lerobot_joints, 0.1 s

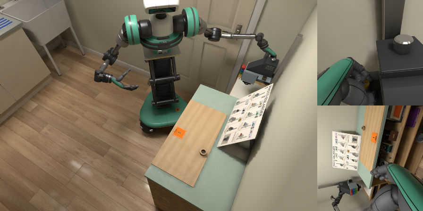R joints -10 37 30 115 115 -89 65, 346 -248 1103, -22 96 16, 71 27 -65, 96, tips 15 -12 123, 21 106 124, 4 106 125, -13 107 122, -28 104 102. L joints -21 43 64 79 58 -59 19, 281 766 954, 45 -17 -87, -42 -91 -4, 11, tips 15 -30 124, 15 -68 126, 6 -43 74, -10 -40 66, -21 -39 60. Torso joints 317. Base. Camera 1292 -201 2064, -59 7 -81, 17 98 -4
{"right_j1.pos": -9.6, "right_j2.pos": 37.0, "right_j3.pos": 29.7, "right_j4.pos": 114.5, "right_j5.pos": 115.5, "right_j6.pos": -89.0, "right_j7.pos": 65.4, "right_grip.pos": 100, "right_thumb_x.pos": 14.9, "right_thumb_y.pos": -12.1, "right_thumb_z.pos": 123.0, "right_index_x.pos": 21.1, "right_index_y.pos": 105.7, "right_index_z.pos": 124.2, "right_middle_x.pos": 3.9, "right_middle_y.pos": 106.3, "right_middle_z.pos": 125.3, "right_ring_x.pos": -12.5, "right_ring_y.pos": 106.7, "right_ring_z.pos": 121.6, "right_little_x.pos": -28.2, "right_little_y.pos": 104.4, "right_little_z.pos": 102.2, "left_j1.pos": -21.2, "left_j2.pos": 43.0, "left_j3.pos": 63.9, "left_j4.pos": 79.3, "left_j5.pos": 58.1, "left_j6.pos": -59.3, "left_j7.pos": 19.1, "left_grip.pos": 12, "left_thumb_x.pos": 14.9, "left_thumb_y.pos": -29.5, "left_thumb_z.pos": 124.5, "left_index_x.pos": 14.7, "left_index_y.pos": -68.3, "left_index_z.pos": 125.8, "left_middle_x.pos": 6.1, "left_middle_y.pos": -43.2, "left_middle_z.pos": 74.2, "left_ring_x.pos": -9.8, "left_ring_y.pos": -39.9, "left_ring_z.pos": 65.6, "left_little_x.pos": -21.0, "left_little_y.pos": -38.7, "left_little_z.pos": 59.8, "t1.pos": 316.6, "forward.pos": 0.0, "left.pos": 0.0, "turn_left.pos": 0.0}

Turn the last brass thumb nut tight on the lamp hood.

{"right_j1.pos": -9.7, "right_j2.pos": 37.0, "right_j3.pos": 29.7, "right_j4.pos": 114.8, "right_j5.pos": 115.4, "right_j6.pos": -88.9, "right_j7.pos": 65.5, "right_grip.pos": 100, "right_thumb_x.pos": 14.9, "right_thumb_y.pos": -12.0, "right_thumb_z.pos": 123.1, "right_index_x.pos": 21.1, "right_index_y.pos": 105.6, "right_index_z.pos": 124.3, "right_middle_x.pos": 3.9, "right_middle_y.pos": 106.3, "right_middle_z.pos": 125.3, "right_ring_x.pos": -12.6, "right_ring_y.pos": 106.7, "right_ring_z.pos": 121.6, "right_little_x.pos": -28.2, "right_little_y.pos": 104.3, "right_little_z.pos": 102.2, "left_j1.pos": -19.0, "left_j2.pos": 45.9, "left_j3.pos": 62.2, "left_j4.pos": 74.2, "left_j5.pos": 59.1, "left_j6.pos": -58.3, "left_j7.pos": 17.4, "left_grip.pos": 7, "left_thumb_x.pos": 15.1, "left_thumb_y.pos": -29.7, "left_thumb_z.pos": 124.4, "left_index_x.pos": 15.9, "left_index_y.pos": -59.8, "left_index_z.pos": 124.6, "left_middle_x.pos": 6.0, "left_middle_y.pos": -43.2, "left_middle_z.pos": 74.0, "left_ring_x.pos": -9.8, "left_ring_y.pos": -40.0, "left_ring_z.pos": 64.7, "left_little_x.pos": -21.2, "left_little_y.pos": -39.1, "left_little_z.pos": 59.4, "t1.pos": 316.6, "forward.pos": 0.1, "left.pos": -0.4, "turn_left.pos": 0.0}
